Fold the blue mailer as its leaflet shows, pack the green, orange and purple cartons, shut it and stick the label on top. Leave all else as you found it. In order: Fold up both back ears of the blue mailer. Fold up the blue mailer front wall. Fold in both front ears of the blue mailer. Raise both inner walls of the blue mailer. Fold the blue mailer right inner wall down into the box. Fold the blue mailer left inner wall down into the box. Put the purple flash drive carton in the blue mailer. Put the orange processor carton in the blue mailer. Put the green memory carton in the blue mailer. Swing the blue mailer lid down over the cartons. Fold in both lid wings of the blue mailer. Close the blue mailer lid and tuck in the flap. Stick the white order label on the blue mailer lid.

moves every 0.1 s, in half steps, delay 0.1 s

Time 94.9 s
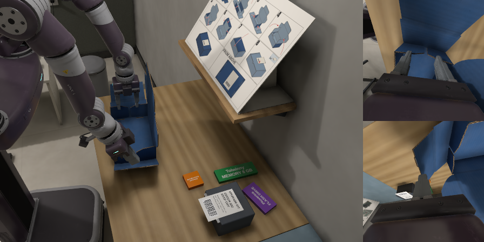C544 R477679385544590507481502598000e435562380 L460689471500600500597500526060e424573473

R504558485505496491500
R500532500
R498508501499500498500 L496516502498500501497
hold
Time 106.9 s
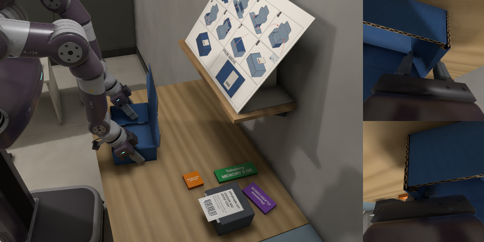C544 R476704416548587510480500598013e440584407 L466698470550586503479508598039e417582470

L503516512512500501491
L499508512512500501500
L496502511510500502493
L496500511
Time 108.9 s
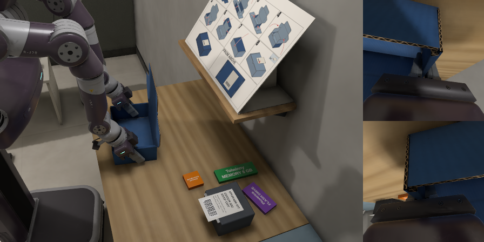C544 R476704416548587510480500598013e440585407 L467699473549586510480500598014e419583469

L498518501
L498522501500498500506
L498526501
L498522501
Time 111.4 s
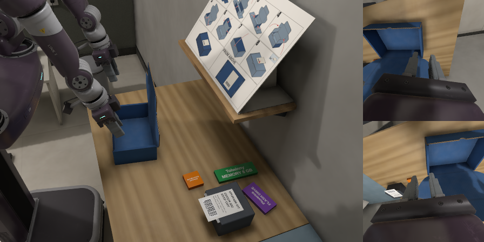C544 R462658407531595509472500596030e414541392 L449656475524597500502500600030e390546476

R485482483497504508500 L480478505501498511500
R485484481497502508500 L480478505501498511500
R484484485498502510500 L480480505501498511500
R485482487500504509500 L481480507501498511500
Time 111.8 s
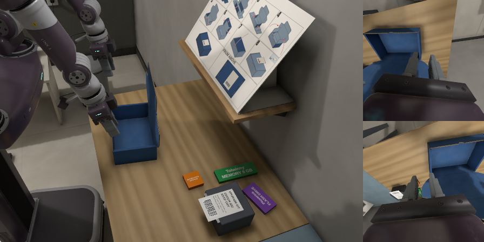C544 R459654403524597507475500597030e411538390 L445651476516599500500500600030e388544476

R478472475497508512500 L473466513500492513500
R459448444495518527500 L447436529498478521500
R447430414494532534500 L432422540498472521500
R449428398497550528500 L445436538500484513500
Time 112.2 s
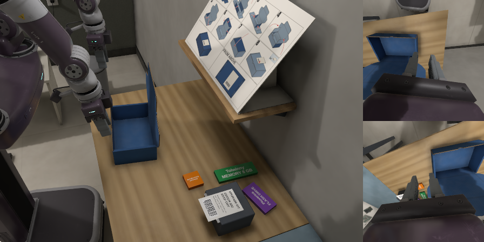C544 R453645394511599503485499599030e402532385 L437641481504600500489501599030e380537477

R460440399498554519500 L468460530
R477460420498532510500 L487482515
R489478448497510503500 L498496505
R497490475
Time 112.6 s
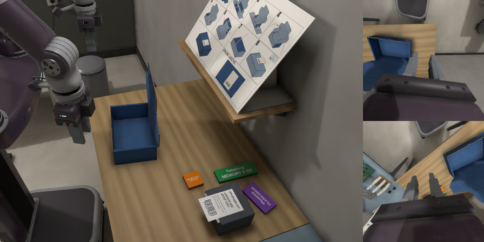C544 R446634375500600502514498599030e394530381 L430633486501600500485500599030e376534478

hold
hold
hold
hold
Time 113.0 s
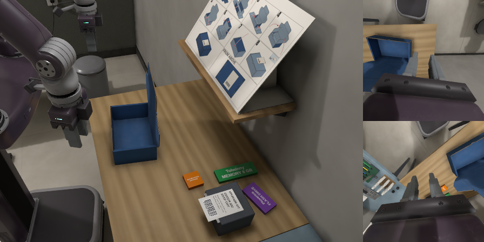C544 R446633374500600501514499599030e394530381 L431633486500600500485500599030e376534478

hold
L498498501
hold
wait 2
B502496505
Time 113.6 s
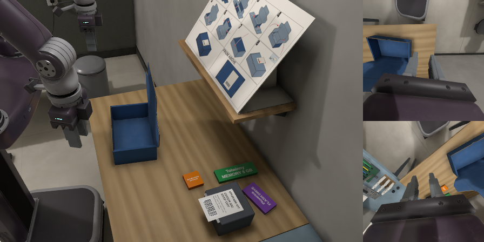C544 R446633374500600500514500599030e394530381 L430633486500600500485500599030e376534478

B508486516
B514475530
B520466542
B525458551
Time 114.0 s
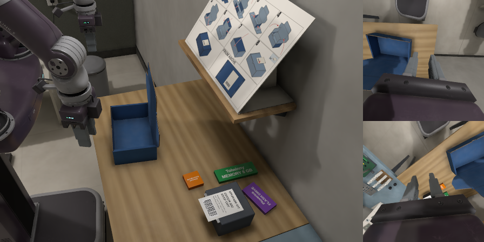C544 R456633373500600500506500600030e405530375 L432633483501600500477500597030e379534470

B529452558
L503500501500498500500 B531449563
B532448565
B532448564
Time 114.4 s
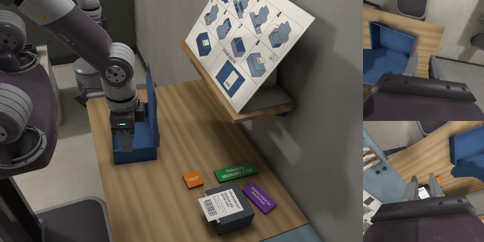C544 R483633372500600500487500599030e431530366 L438633476500600500458500591030e388534454

B530451560
B526457552
B520465543
B515474532
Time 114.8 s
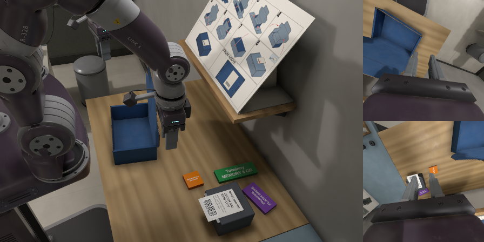C544 R506634376499600500471499596030e455530362 L445633472500600500444500583030e398534441

B508485518
hold
hold
hold
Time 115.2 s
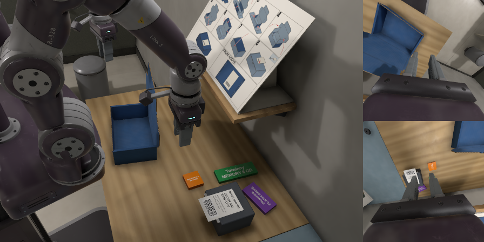C544 R509633378500600500468500595030e460529361 L445633471500600500441500581030e400534439

hold
hold
hold
hold
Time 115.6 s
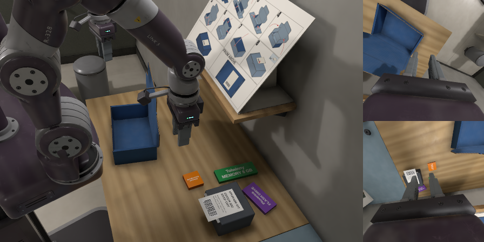C544 R509633378500600500468500595030e460530361 L445633471500600500442500581030e400534439

hold
R523512492500516500500
R552526483500532500500
R580540477500544500500
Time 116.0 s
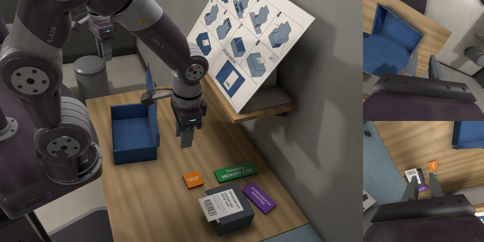C544 R514636376499600500479499598030e466531362 L444633471501600500442500581030e400534439

R596548474500552500500
R599552470499554498500
R599552470499552498540
R599552472499550498540
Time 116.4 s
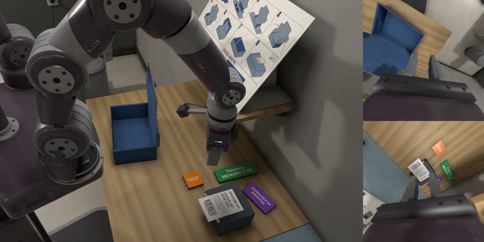C544 R536647370498600501518500598041e488540363 L445633471500600500442500581030e400534439

R598554475498548496538
R596558480498546496500
R597560486500544496500
R592566493500540496500
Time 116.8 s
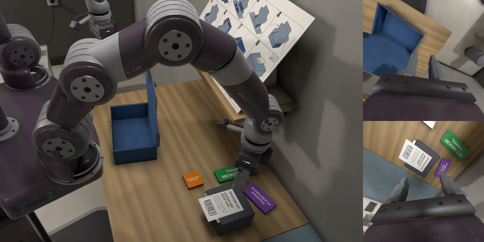C544 R557660366499600500551501586079e506556362 L445633471500600500442500581030e400534439

R589572501501538497500
R581578518501534497500
R567580535498530496500
R546584552498526496500
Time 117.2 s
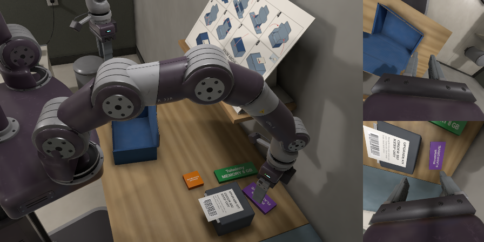C544 R575678369498600500572502570079e520578364 L445633471500600500442500581030e400534439

R522582562500522496500
R505568553500516496500
R496548535501512497500
R492526517
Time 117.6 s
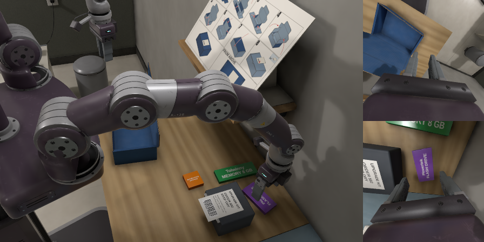C544 R577693379499600499580501560079e524592370 L445633471500600500442500581030e400534439

R494508505501502497500
hold
hold
R498518501
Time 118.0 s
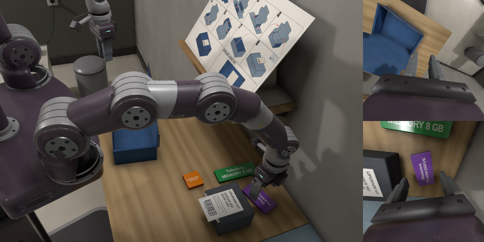C544 R577694380500600500581500559079e524592371 L445633471500600500442500581030e400534439

R499538503
R501546502
R500542500
R497534499
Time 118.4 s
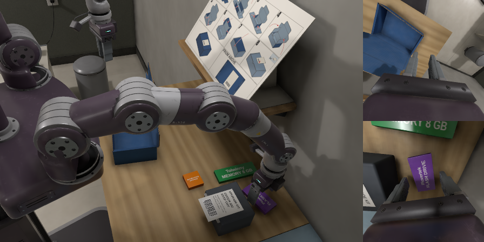C544 R577703380499600500581501559079e525601371 L445633471500600500442500581030e400534439

R497524499501498497500
R498510501
R496502502500500500500
R498498501
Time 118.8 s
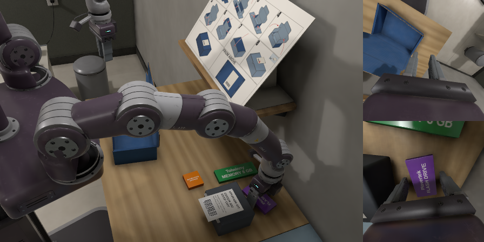C544 R577707380500600500581500559079e525604371 L445633471500600500442500581030e400534439

hold
hold
R497496499500500500465
hold
hold
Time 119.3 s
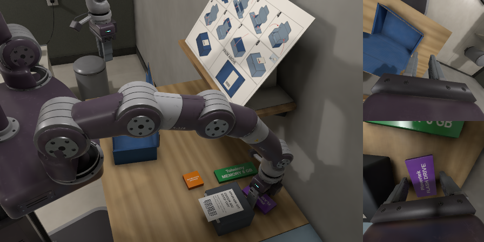C544 R577707380500600500581500559062e525604371 L445633471500600500442500581030e400534439

hold
R498498501
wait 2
R497486499
R499468498500498500500
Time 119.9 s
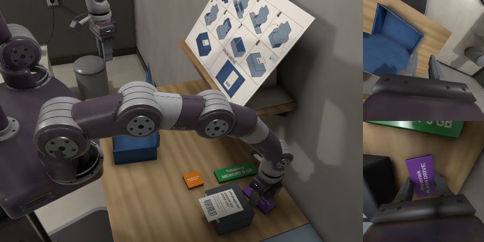C544 R577707380500600500581500559054e525603371 L445633471500600500442500581030e400534439

R506434484500490500500
R510400469500482500500
R502386457500480500500
R486390451498480501500
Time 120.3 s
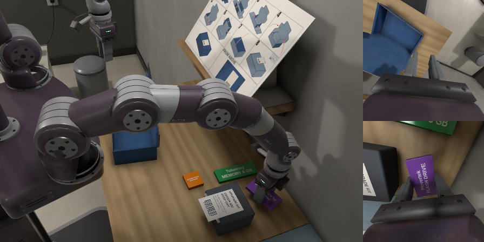C544 R579691376501600500575499566054e523588367 L445633471500600500442500581030e400534439

R464394455498478501500
R439402464499476503500
R419410478499472503500
R406418492499468503500e438396495 Le502500499
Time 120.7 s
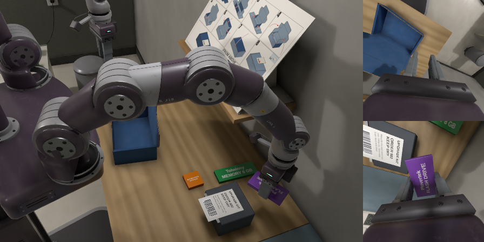C544 R570669367501600500562499579054e513564362 L445633471500600500442500581030e400534439

R400428508499464503500
R396436523499460503500
R395444535497458503500
R395446544499452503500
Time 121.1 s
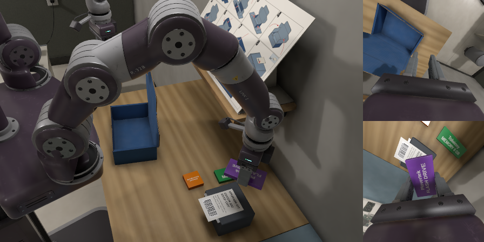C544 R549654370502600500537499593054e496545364 L445633471500600500442500581030e400534439

R395452548500448504500
R397454549500446504500
R396456552499442503500
R396456552501440502500
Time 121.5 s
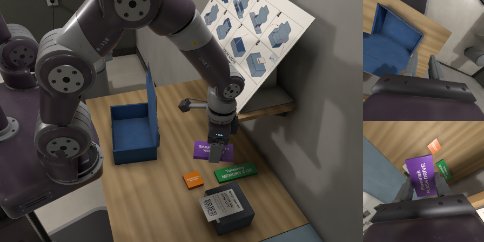C544 R527644381501600499499501600054e477535367 L445633471500600500442500581030e400534439

R395456555501436502500
R399458553502434504500
R420468541500446504500
R447478529502460504500
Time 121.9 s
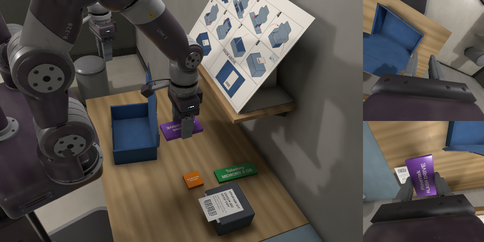C544 R505635392501600500453501588054e460529365 L445633471500600500442500581030e400534439

R474490514501478502500
hold
hold
hold
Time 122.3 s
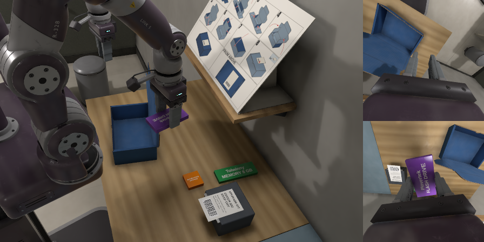C544 R500633395500600500442501581054e458529365 L445633471500600500442500581030e400534439

hold
B497507494
B493519485
R493496503500500500500 B488532475
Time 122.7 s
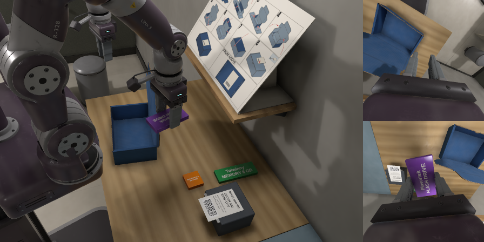C544 R500633394500600500443500582054e454529366 L445633471500600501443500582030e398534442

B484543466
B481551460
B480555457
B480556456
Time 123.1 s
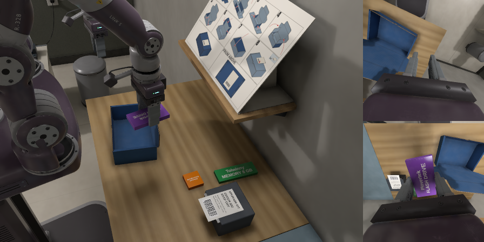C544 R481633397500600500452500588054e433529374 L435633480500600500452500588030e386534456

B482552458
B484546463
B486537471
B490525480
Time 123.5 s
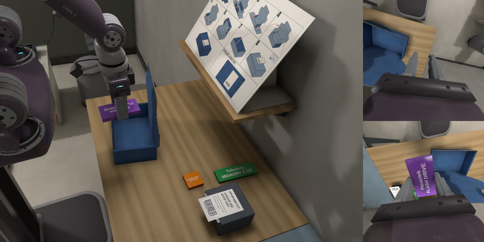C544 R463633403500600500463501593054e414529384 L428633490501600500463500593030e376534470

B496512490
hold
hold
hold
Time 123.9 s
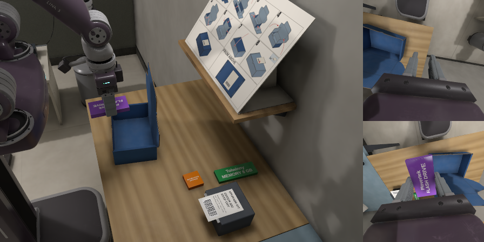C544 R460633403500600500465500594054e412529385 L427633491500600500465500594030e375534472

hold
hold
hold
hold
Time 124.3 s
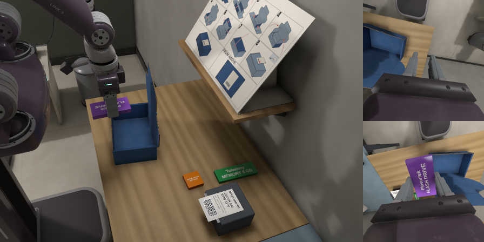C544 R460633403500600500465500594054e412529385 L427633492500600500465500594030e375534472

hold
R499488498
R499478507500498500500
R504482551500492500500
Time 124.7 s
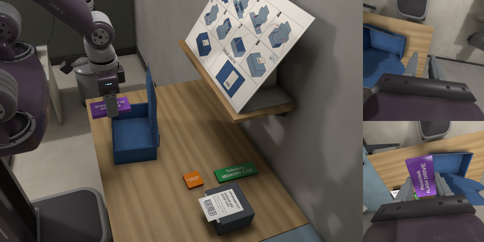C544 R460631403500600500465500594054e410528385 L427633492500600500465500594030e375534472

R508500593500486500500
R510536603503488501500
R510570594
R512594574502502499500
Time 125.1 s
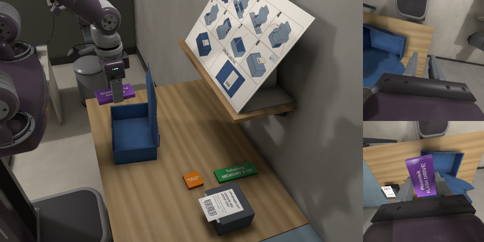C544 R462635422500600499458501591054e421532396 L427633492500600500465500594030e375534472

R511606557502508499500e573548572
R508612541504514498500e570556567
R509616529504518498500e566568562
R510620522504520498500e563580557
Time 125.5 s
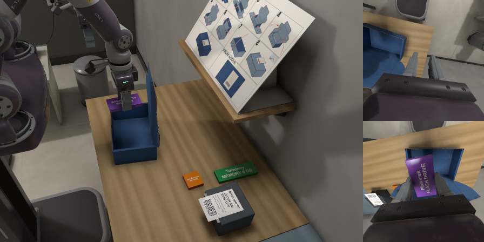C544 R465659433499600499465501594054e437545411 L427633492500600500465500594030e375533473

R510614517504520498500e557580551
R507592510503518497500e544568539
R504562505501512497500
R500532500502506499500
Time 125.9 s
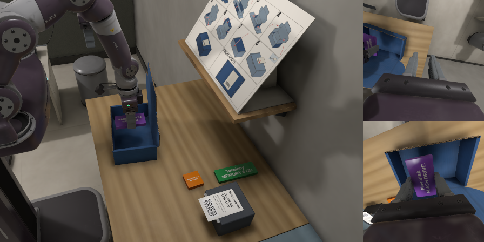C544 R467681437500600500478500598054e446560420 L427633492500600500465500594030e375534472

hold
hold
hold
hold
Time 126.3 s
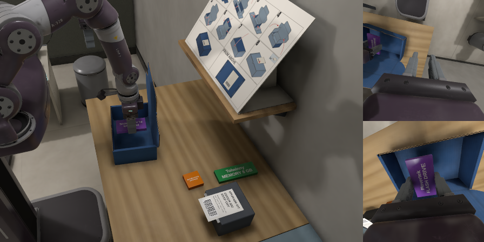C544 R467684437500600500480500598054e447561420 L427633492500600500465500594030e375534472

hold
R504518498500502500500
R508540498
R510554498
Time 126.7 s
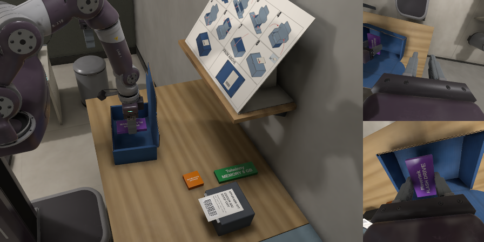C544 R467687437499600500481500598054e449565421 L427633492500600500465500594030e375534472

R507562497
R503566497499498498500
R501562497
R499544498
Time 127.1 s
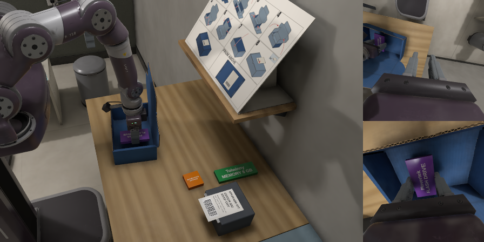C544 R469701436499600499480501598054e454578425 L427633492500600500465500594030e375534472

R499526498502500499500
R499512498
hold
hold
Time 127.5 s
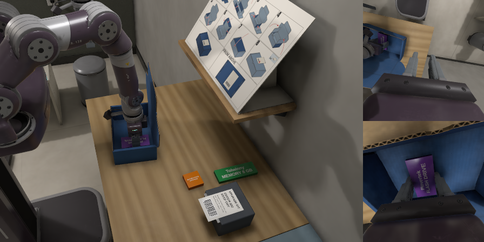C544 R469706436500600500480500598054e455581425 L427633492500600500465500594030e375533472

R499498498500500500500
hold
hold
hold
